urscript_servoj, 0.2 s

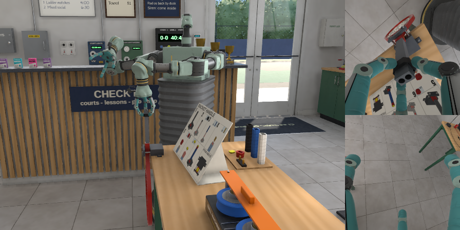R joints -12 75 55 142 -131 102 -81, 391 -410 440, 81 7 -59, 3 -100 -8, 142, tips 0 -82 147, 71 41 147, -71 41 147. L joints 88 2 -87 65 127 -117 127, 551 -25 227, -6 4 -100, -90 -43 4, 33, tips 0 25 146, 16 -10 146, -23 -16 147. Torso joints 428. Base. Camera 1853 718 598, -88 -40 -25, -41 91 -1
servoj([-0.2049, 1.3171, 0.9590, 2.4699, -2.2946, 1.7880, -1.4095]) # right
rq_move(0) # right
set_thumb([0.000, -0.082, 0.147]) # right
set_index([0.071, 0.041, 0.147]) # right
set_middle([-0.071, 0.041, 0.147]) # right
servoj([1.5274, 0.0405, -1.5170, 1.1407, 2.2232, -2.0379, 2.2237]) # left
rq_move(196) # left
set_thumb([0.000, 0.025, 0.146]) # left
set_index([0.016, -0.010, 0.146]) # left
set_middle([-0.023, -0.016, 0.147]) # left
set_torso([0.428])
set_base([0.000, 0.000, 0.0000])

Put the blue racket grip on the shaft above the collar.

servoj([-0.2047, 1.3135, 0.9660, 2.4727, -2.2940, 1.7947, -1.4139]) # right
servoj([1.5311, 0.0554, -1.5396, 1.2335, 2.1946, -2.0152, 2.2897]) # left
rq_move(222) # left
set_thumb([0.000, 0.023, 0.145]) # left
set_index([0.011, -0.007, 0.144]) # left
set_middle([-0.018, -0.009, 0.145]) # left
set_base([0.000, 0.000, 0.0002])
